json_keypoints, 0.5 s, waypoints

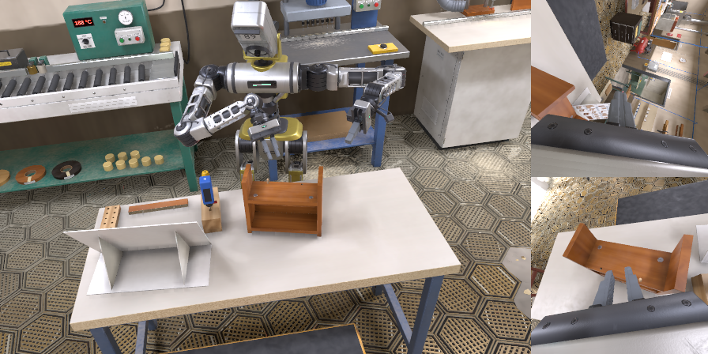R 419 75 284, 59 39 -71, 47 -88 -8, 20. L 505 336 413, 84 -41 -36, 34 -13 93, 0. Base. Camera 1696 268 1194, -78 -14 -62, -12 99 -7
{"right": {"points": [348.1, 28.1, 368.5, 409.9, 92.2, 285.5, 428.9, 57.0, 282.2]}, "left": {"points": [404.4, 385.3, 456.1, 508.3, 335.1, 422.0, 501.6, 337.7, 403.3]}, "base": [0.0, 0.0, 0.000]}

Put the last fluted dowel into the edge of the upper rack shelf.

{"right": {"points": [412.2, -130.3, 386.7, 486.9, -89.8, 299.6, 494.7, -129.2, 297.3]}}
